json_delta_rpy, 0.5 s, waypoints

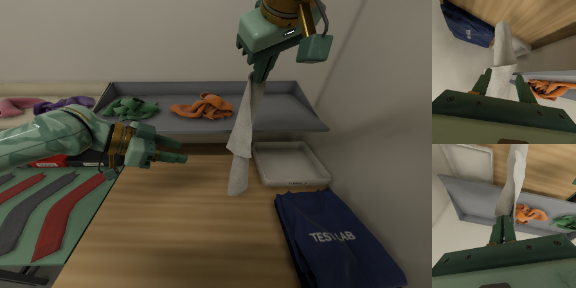R 464 -96 553, 57 -4 -82, -33 90 -27, 4. L 415 97 376, 32 -77 -55, 92 39 0, 52. Base. Head 0 40. Camera 133 0 639, 76 0 -64, 0 -100 0

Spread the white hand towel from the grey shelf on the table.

{"right": {"position": {"x": 5.2, "y": -0.8, "z": -8.5}, "rotation": {"roll": 8.8, "pitch": 3.0, "yaw": -15.8}, "grip": 0.02}, "left": {"position": {"x": 2.8, "y": -5.8, "z": -9.4}, "rotation": {"roll": -1.8, "pitch": -1.1, "yaw": 5.7}}, "base": {"forward": -0.1, "left": -0.1, "turn_left": 0.0}}
